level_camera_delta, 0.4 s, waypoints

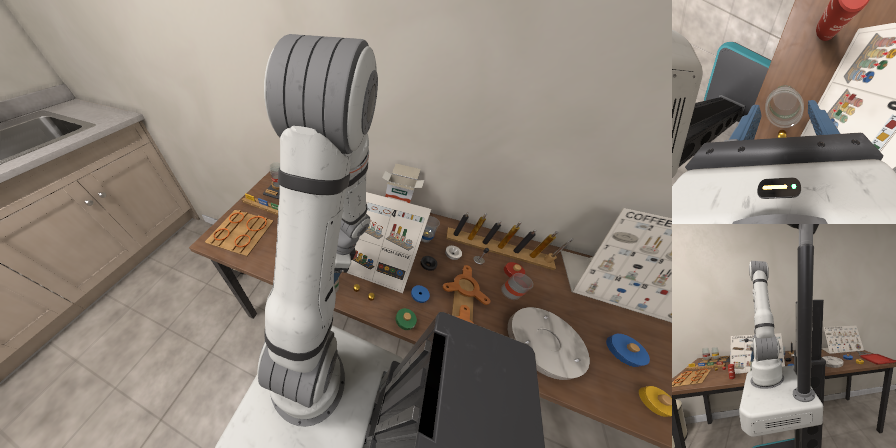R -17 642 404, -26 97 -2, -11 0 99, 68. Base. Head -66 47. Camera 757, 0 73 68, 100 0 0

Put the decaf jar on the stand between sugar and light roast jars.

R500506500500500499500 B500500500 E500500
